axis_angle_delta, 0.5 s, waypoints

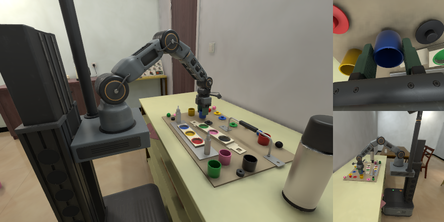R 571 134 815, 0 0 -100, 0 -100 0, 45. Base. Camera 90 -632 1181, 28 89 -37, 95 -31 -4

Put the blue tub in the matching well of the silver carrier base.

position: -8.0 -4.1 4.2; rotation: 0.92 -0.33 -0.20 0.1; gripper: 4.2
